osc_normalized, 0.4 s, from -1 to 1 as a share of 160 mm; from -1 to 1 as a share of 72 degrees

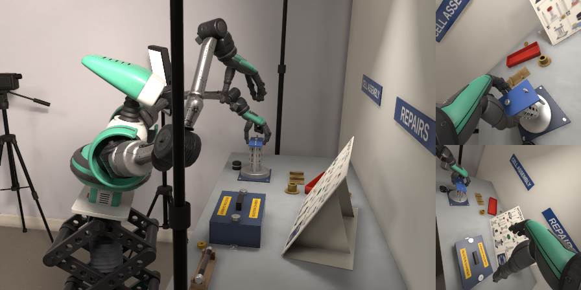R 434 -244 423, 0 -1 -100, 91 42 0, 96, tips 15 -12 123, 21 106 124, 4 106 125, -13 107 122, -28 104 102. L 585 237 154, 5 3 -100, -97 25 -4, 55, tips 15 -10 124, 24 -79 125, 7 -80 126, -10 -42 58, -22 -41 53. Base. Camera 253 -1455 629, 9 96 -28, 100 -9 1

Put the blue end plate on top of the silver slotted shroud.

[0.000, 0.000, 0.000, 0.000, 0.000, 0.000, -1.00, 0.000, 0.000, 0.000, 0.000, 0.000, 0.000, 0.000, 0.000, 0.000, 0.000, 0.000, 0.000, 0.000, 0.000, 0.000, 0.000, -0.003, 0.195, -0.001, -0.001, -0.010, -0.38, -0.001, 0.037, 0.000, 0.001, -0.043, 0.000, 0.000, -0.050, 0.000, 0.002, -0.004, 0.008, -0.002, 0.006, 0.013, 0.000, 0.000, 0.000]
